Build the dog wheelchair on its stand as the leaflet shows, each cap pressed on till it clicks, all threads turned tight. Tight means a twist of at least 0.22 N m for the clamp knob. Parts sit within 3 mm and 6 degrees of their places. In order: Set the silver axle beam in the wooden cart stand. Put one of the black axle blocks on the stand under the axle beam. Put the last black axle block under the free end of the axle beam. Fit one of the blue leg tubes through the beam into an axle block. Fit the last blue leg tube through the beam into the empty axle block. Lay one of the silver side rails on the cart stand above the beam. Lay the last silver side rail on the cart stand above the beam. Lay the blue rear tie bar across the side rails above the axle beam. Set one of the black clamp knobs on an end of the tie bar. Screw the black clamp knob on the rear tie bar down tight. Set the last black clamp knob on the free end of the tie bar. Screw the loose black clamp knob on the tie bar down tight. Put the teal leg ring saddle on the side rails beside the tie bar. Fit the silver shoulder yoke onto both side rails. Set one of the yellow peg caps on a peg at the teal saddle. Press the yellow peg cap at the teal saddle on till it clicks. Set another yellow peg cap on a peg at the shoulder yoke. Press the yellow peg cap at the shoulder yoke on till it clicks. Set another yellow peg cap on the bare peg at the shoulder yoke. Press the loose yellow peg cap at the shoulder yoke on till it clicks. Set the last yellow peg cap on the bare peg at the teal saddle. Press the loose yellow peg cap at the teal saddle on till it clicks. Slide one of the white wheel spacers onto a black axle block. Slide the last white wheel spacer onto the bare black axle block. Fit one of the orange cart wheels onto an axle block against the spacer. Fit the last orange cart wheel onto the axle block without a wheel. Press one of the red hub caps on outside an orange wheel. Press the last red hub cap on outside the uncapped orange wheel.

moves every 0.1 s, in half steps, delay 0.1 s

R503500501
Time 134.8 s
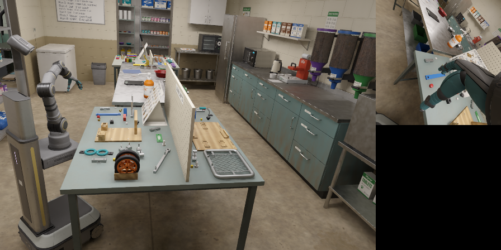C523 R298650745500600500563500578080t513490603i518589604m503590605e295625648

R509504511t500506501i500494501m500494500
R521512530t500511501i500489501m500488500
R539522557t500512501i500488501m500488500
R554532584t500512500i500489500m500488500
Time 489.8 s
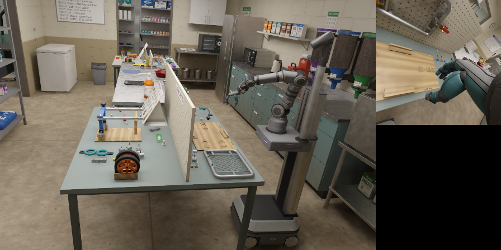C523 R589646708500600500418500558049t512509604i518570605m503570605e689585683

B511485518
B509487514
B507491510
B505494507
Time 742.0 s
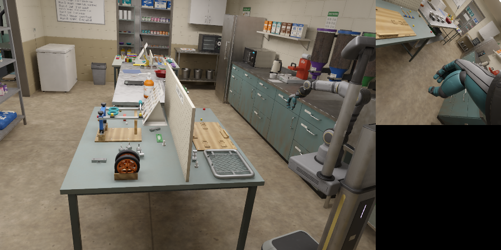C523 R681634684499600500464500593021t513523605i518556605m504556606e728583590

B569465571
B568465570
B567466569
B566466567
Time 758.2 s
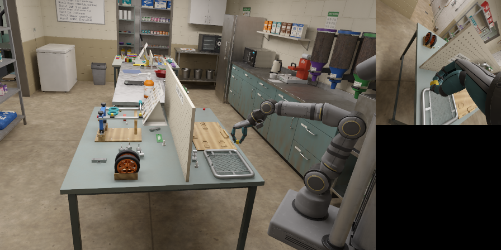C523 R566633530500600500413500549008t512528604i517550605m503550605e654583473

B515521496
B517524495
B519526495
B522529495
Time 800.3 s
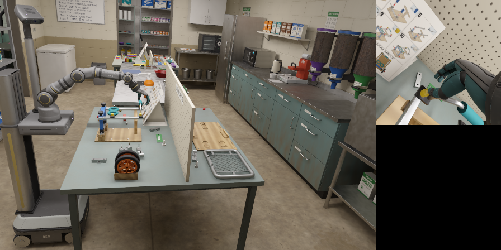C523 R434656707500600500599500516025t513521604i518559605m504559605e331608689

R502528499t500496501
R504532498
R504534498t499495501
R504536498t499494501
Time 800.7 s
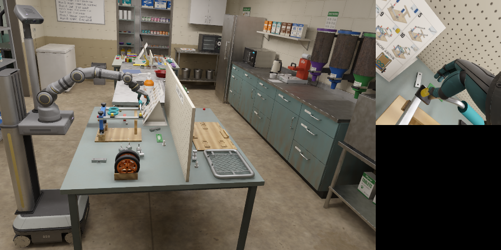C523 R433656707501600500599499516024t513522603i518559605m504559605e331608688

R504540498t499493502
R504542498
R504544498t500492502
R506548500t500491502
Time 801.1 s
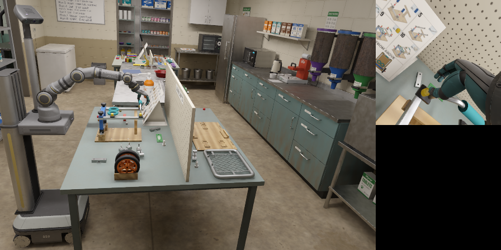C523 R433656707501600500599499516024t513522603i518559605m504559605e331608688

R506550500t500491503
R506552500t500490503
R506504500
Rt500489503
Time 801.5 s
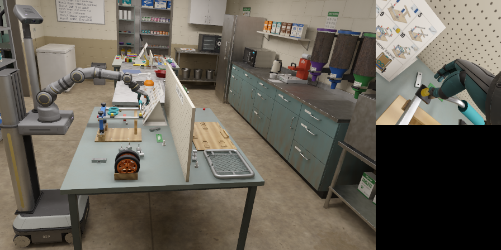C523 R433656707500600500599500516024t513522604i518559605m504559605e331609689

Rt500488502
Rt500489501
hold
hold
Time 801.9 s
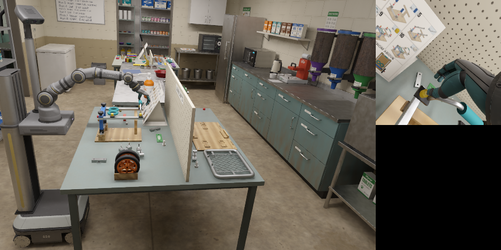C523 R434656707500600500599500516030t513517606i518559605m504559605e331609689

R499504498t500494500
R499500498t500497500
R499496498t499498500
R500490500t500501499
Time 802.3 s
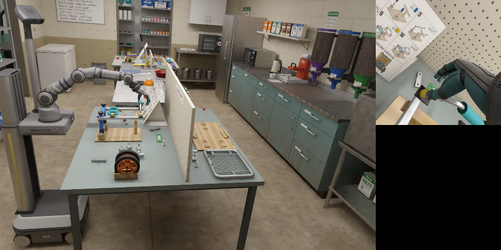C523 R434656707500600500599500517034t513513606i518559605m504559605e331608688

Rt500503499
R500494500t500505499
Rt500505499
hold
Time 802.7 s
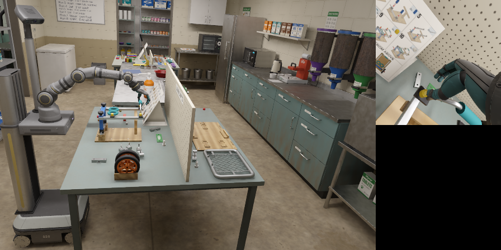C523 R434655707500600500599500517030t513516605i518559605m504559605e331608689

Rt500502500
hold
R499488498t500501500
R499466498t501511498i500493499m500496499
R492438497t500502500i500499500m500498500
R478416494t500509498i500495499m500497499
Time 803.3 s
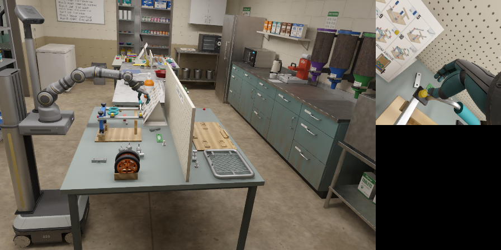C523 R434652707500600500599500517020t513524604i518556605m504557605e331608689

R452416483500510500500t502522492i500486496m500492498
R419430467500528500500t500503500i500498500m500499500
R389456451501546502500t499490503i500505502m500502502
R371474439501556502500m500504501
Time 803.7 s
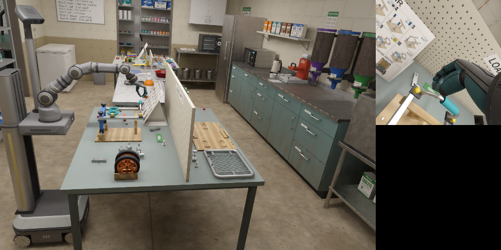C523 R426639704500600500600500508005t514534602i518550604m504553604e319596688

R364486433501560502500
R363492431500560500500t500497500i500502500
R364494433500560500500
R364496433501560502500
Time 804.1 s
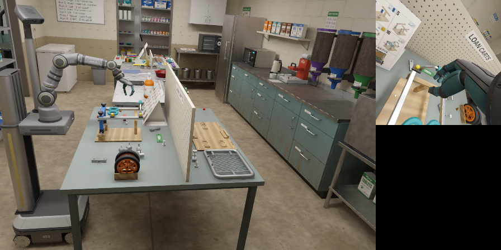C523 R404637693501600500597500475021t513522605i518556605m504556605e297584686

R365494435501560502500
R365494435501560502500
R367494436498560501500
R375494439499556503500
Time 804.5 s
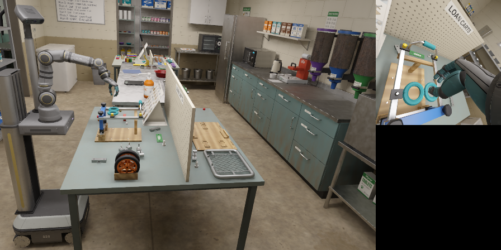C523 R381636683501600501583500445022t513522604i518557605m504556605e278581680

R394494449499548503500
R418496458499538503500
R447496472498526501500
R472498486
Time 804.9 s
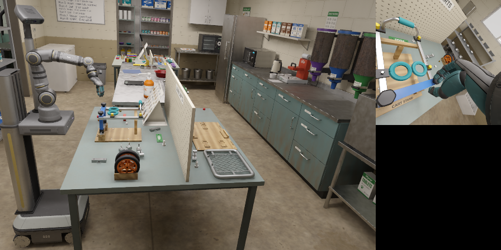C523 R364635674501600501566500425022t513522604i518557605m504556605e267583677

hold
hold
hold
hold
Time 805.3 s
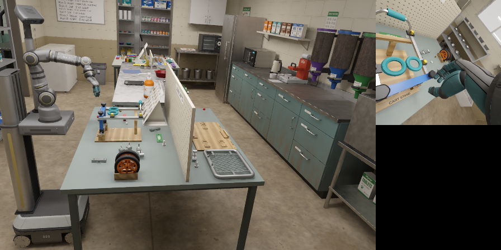C523 R362635673501600500563500422022t513522604i518557605m504556605e266583676

B499497501
B498492503
B496486505
B494480506
B492474508
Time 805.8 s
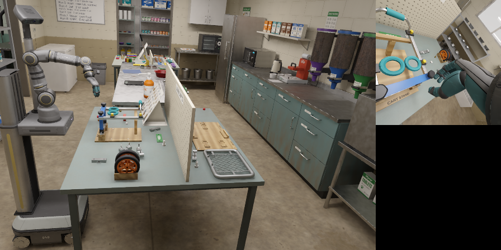C523 R361635670501600500564500423022t513522604i518557605m504556605e265583671

B490468510
B488463512
B487458513
B486453515
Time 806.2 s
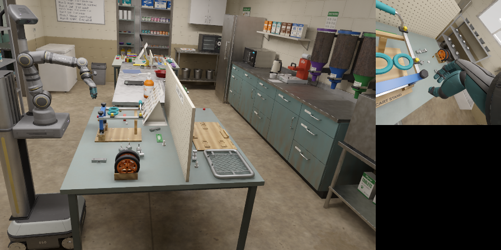C523 R359635659501600500566500425022t513522604i518557605m504556605e263583656

B485448517
B484444518
B483441519
B481437520
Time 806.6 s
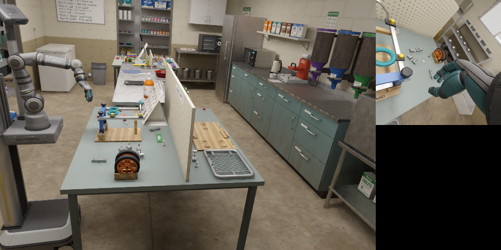C523 R358635641501600500570500428022t513522604i518557605m504556605e262583632

B480434521
B480432522
B480430523
B479428523
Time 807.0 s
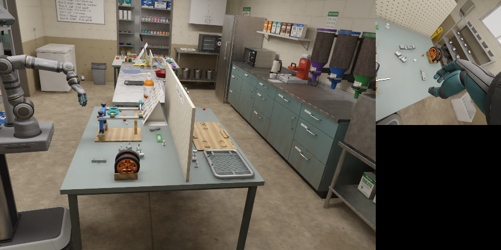C523 R356634618501600500574500433022t513522604i518557605m504556605e261583603

B479426523
B479426524
B479426524
B478427524
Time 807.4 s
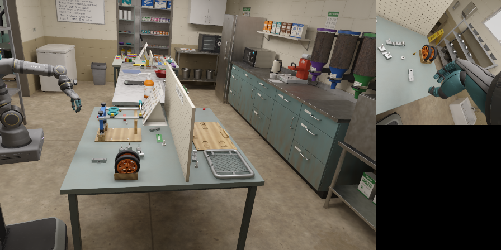C523 R357635593501600500579500438022t513522604i518557605m504556605e263583571

R502500499 B479428523
B479429523
B480431522
B480433521
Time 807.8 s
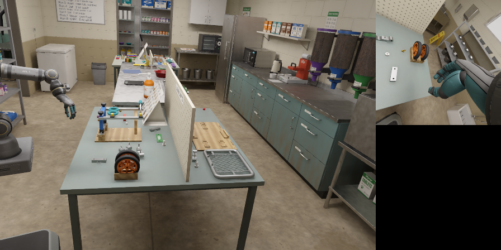C523 R359634571501600500582500443022t513522604i518557605m504556605e266583547

B482436520
B482439520
B483443519
B484448517
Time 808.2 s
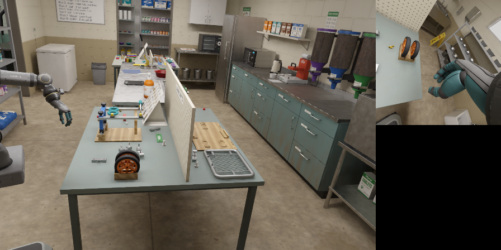C523 R363635546501600500586500449022t513522604i518557605m504556605e272583514

B486452515
B487456514
B489461512
B490467511
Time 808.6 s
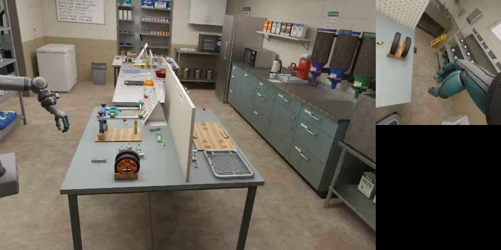C523 R366635530501600500588500452022t513522604i518557605m504556605e277583495

B492473509
B493478507
B495484505
B497490503
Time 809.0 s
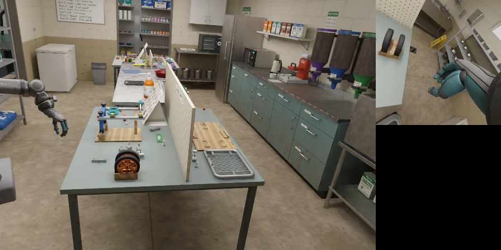C523 R368635522501600500589500455022t513522604i518557605m504556605e279583485

hold
B500497502
B501493506
B502486510
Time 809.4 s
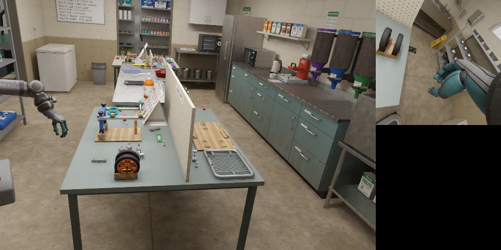C523 R368635521501600500589500455022t513522604i518557605m504556605e280583483

B503480513
B504474517
B505469521
B507464525
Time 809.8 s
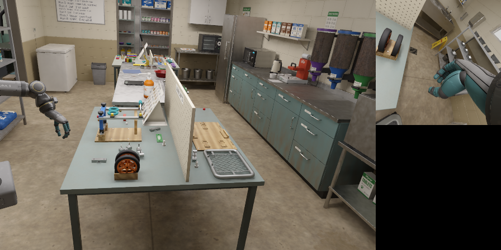C523 R373635518501600500591499459022t513522604i518557605m504556605e287583476

B508459529
B508454532
B509449535
B510445538
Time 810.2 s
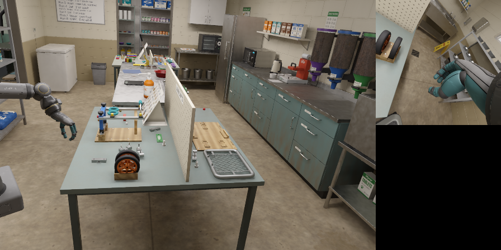C523 R383635513501600500594500467022t513522604i518557605m504556605e302583464

B511442541
B512438544
B513435546
B514432548
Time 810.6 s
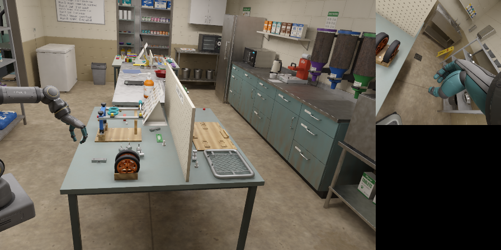C523 R394634509501600500597499477022t513522604i518557605m504556605e317583452

B514430549
B514427550
B515426551
B515425553
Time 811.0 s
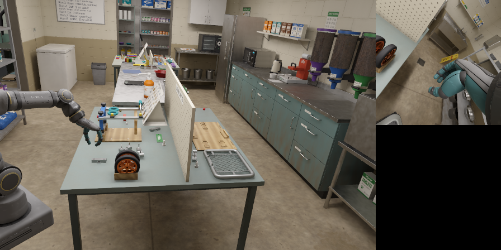C523 R414634504501600500600500493022t513522604i518557605m504556605e350583435

B515425553
B515424553
B515424553
B515425552
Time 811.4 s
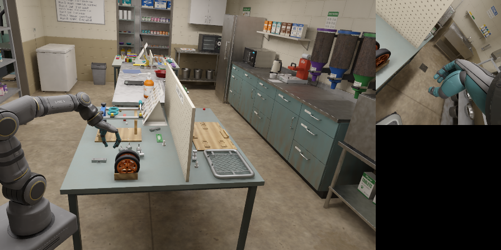C523 R433634503500600501600500509022t513522604i518557605m504556605e380583424

B515427551
B515429550
B514430549
B513432547
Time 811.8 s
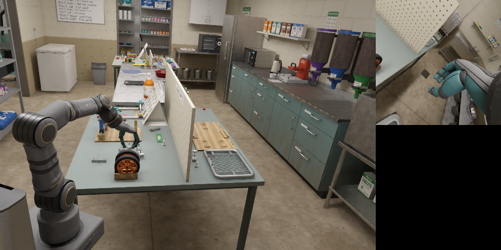C523 R451635504500600501597500523022t513522604i518557605m504556605e410583419

B512436545
B512439543
B511443540
B510446537
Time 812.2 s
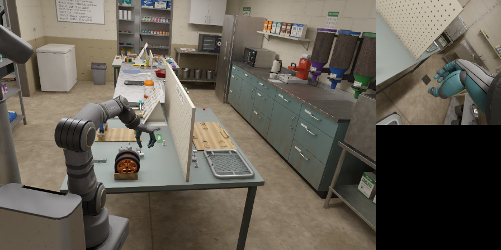C523 R465635507500600501594500534022t513522604i518557605m504556605e430583418

B509451534
B508455531
B507461528
B506466524
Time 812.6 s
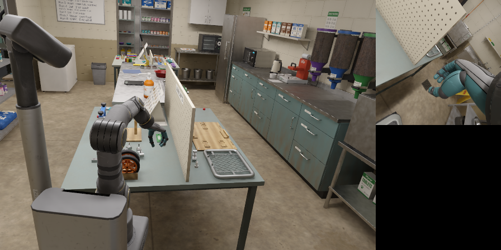C523 R477635511500600501590500544022t513522604i518557605m504556605e452583419

B505471520
B504476517
B503482513
B502488508
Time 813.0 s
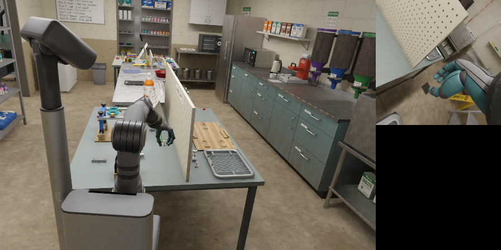C523 R484635514500600501587500549022t513522604i518557605m504556605e464583420

B501494504
B500497502
B500496502
B500491503
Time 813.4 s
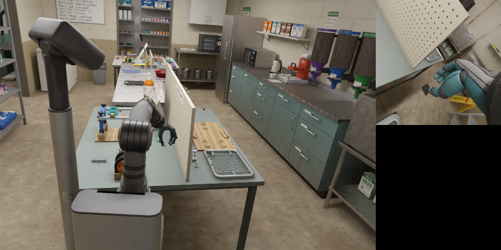C523 R486635515500600501586500551022t513522604i518557605m504556605e468583421

B501486506
B501481508
B500477510
B500473511
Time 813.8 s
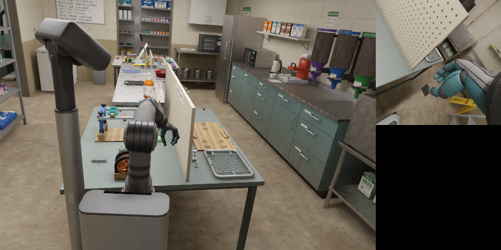C523 R489635516500600501585500552022t513522604i518557605m504556605e473583421

B501468513
B501464515
B501460517
B501456518
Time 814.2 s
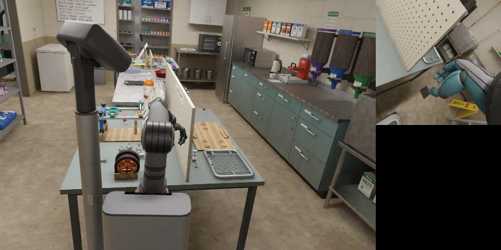C523 R500635517500600501583500556022t513522604i518557605m504556605e490583422

B501452520
B501448522
B502445523
B502442524
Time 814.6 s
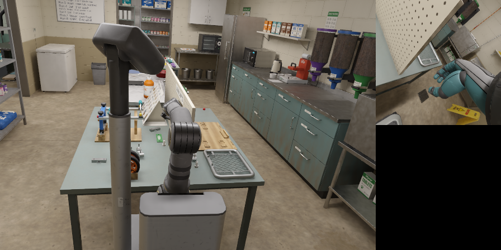C523 R514635520500600501580500560022t513522604i518557605m504556605e511583425

B502439526
B502435527
B503433528
B503431529
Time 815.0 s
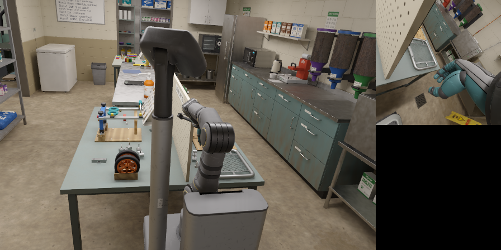C523 R530634524500600501575499566022t513522604i518557605m504556605e530583428

B503429530
B502427530
B502425531
B503424532
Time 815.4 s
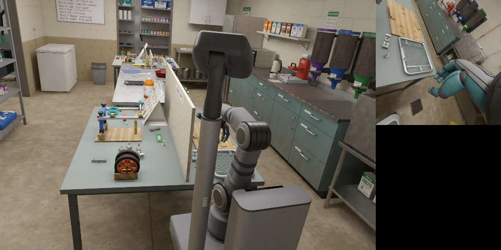C523 R553635532500600501569500573022t513522604i518557605m504556605e566583438

B503423533
B503422533
B503421533
B503421533
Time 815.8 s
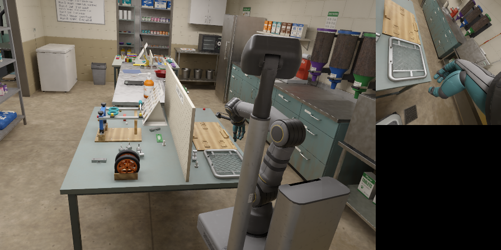C523 R574635542500600501561500579022t513522604i518557605m504556605e597583450

B503422533
B503422532
B503422532
R499504509498500501500 B502422530
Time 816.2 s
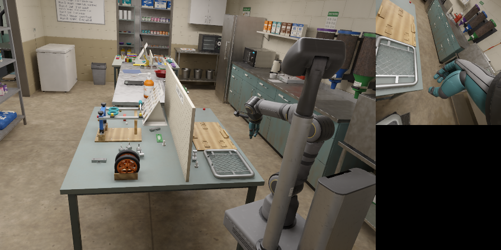C523 R592634552500600501554499584022t513522604i518557605m504556605e618583461

B502424531
B503425532
B503428531
B503430530
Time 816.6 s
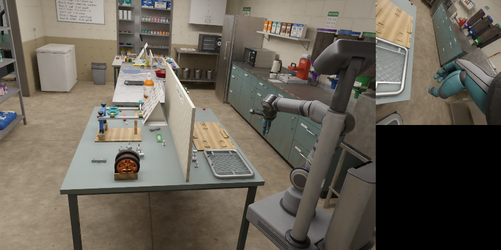C523 R614635568499600500546500589022t513522604i518557605m504556605e652583481

B503432529
B503434528
B503437526
B502440525
